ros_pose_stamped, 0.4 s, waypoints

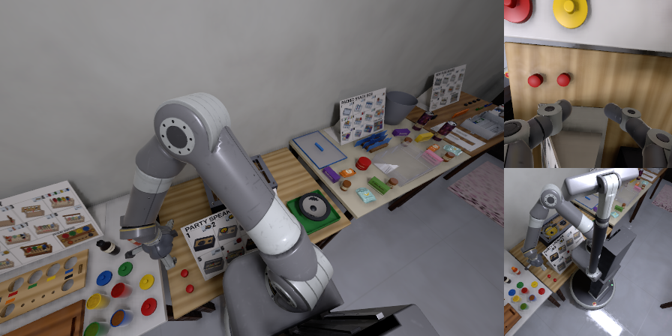R 320 376 154, 0 0 -100, 99 15 0, 42, tips 0 -34 176, 30 122 159, 0 32 178, -30 125 157. Base. Camera 12 132 942, 61 -21 -77, -32 -95 0
pose: {position: {x: 0.3196, y: 0.3762, z: 0.1536}, orientation: {x: 0.653, y: 0.757, z: 0.000, w: 0.001}}
gripper: {position: 0.0421}
thumb: {thumb_x: 0.0000, thumb_y: -0.0336, thumb_z: 0.1760}
index: {index_x: 0.0303, index_y: 0.1222, index_z: 0.1593}
middle: {middle_x: 0.0000, middle_y: 0.0318, middle_z: 0.1778}
ring: {ring_x: -0.0303, ring_y: 0.1249, ring_z: 0.1567}
base: {forward: 0.0000, left: 0.0000, turn_left: 0.000}

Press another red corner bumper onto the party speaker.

pose: {position: {x: 0.2705, y: 0.3718, z: 0.0836}, orientation: {x: 0.688, y: 0.726, z: 0.003, w: 0.000}}
gripper: {position: 0.0424}
thumb: {thumb_x: 0.0000, thumb_y: -0.0333, thumb_z: 0.1759}
index: {index_x: 0.0303, index_y: 0.1256, index_z: 0.1566}
middle: {middle_x: 0.0000, middle_y: 0.0319, middle_z: 0.1777}
ring: {ring_x: -0.0303, ring_y: 0.1244, ring_z: 0.1562}
base: {forward: 0.0002, left: 0.0000, turn_left: -0.001}
